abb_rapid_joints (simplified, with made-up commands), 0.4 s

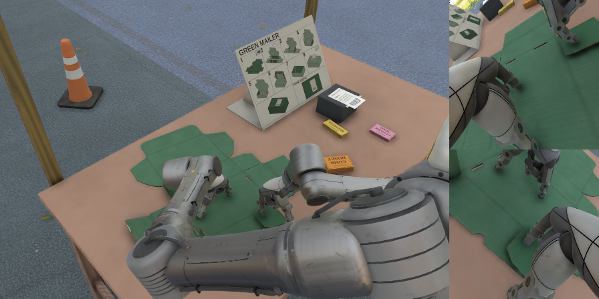R joints 11 13 -50 111 2 -92 58, 440 -31 39, -28 9 -96, 96 0 -28, 49, tips 11 6 134, 17 95 135, 6 47 80, -11 43 72. L joints 46 31 -66 81 79 -46 -40, 605 43 15, 1 -1 -100, -8 100 -1, 71, tips 9 9 133, 16 -110 135, 7 -47 81, -11 -43 71. Torso joints 840. Base. Camera 24 559 938, 54 -51 -67, -69 -73 0
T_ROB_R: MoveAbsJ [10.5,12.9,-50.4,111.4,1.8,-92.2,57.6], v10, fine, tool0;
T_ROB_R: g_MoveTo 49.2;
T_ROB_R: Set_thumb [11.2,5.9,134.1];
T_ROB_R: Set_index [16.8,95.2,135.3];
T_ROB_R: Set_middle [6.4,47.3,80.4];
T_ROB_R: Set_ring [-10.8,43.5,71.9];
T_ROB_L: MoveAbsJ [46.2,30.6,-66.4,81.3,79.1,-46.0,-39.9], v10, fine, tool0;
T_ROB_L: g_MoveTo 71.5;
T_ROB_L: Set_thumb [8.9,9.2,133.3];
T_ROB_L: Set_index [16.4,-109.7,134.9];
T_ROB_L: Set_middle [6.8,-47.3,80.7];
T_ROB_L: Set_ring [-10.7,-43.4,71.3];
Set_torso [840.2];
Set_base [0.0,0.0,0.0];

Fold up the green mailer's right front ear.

T_ROB_R: MoveAbsJ [10.7,15.2,-45.4,123.1,7.0,-100.0,55.7], v200, fine, tool0;
T_ROB_R: g_MoveTo 49.6;
T_ROB_R: Set_thumb [11.1,5.8,134.1];
T_ROB_R: Set_index [15.5,96.5,135.4];
T_ROB_R: Set_middle [6.4,46.9,80.3];
T_ROB_R: Set_ring [-10.8,42.7,71.5];
T_ROB_L: MoveAbsJ [46.3,29.7,-67.2,79.5,78.6,-46.4,-39.9], v20, fine, tool0;
T_ROB_L: g_MoveTo 56.5;
T_ROB_L: Set_thumb [9.8,0.0,135.9];
T_ROB_L: Set_index [16.4,-96.1,137.2];
T_ROB_L: Set_middle [6.8,-46.8,80.5];
T_ROB_L: Set_ring [-10.7,-43.5,71.1];
Set_torso [839.3];
Set_base [0.0,0.2,0.0];
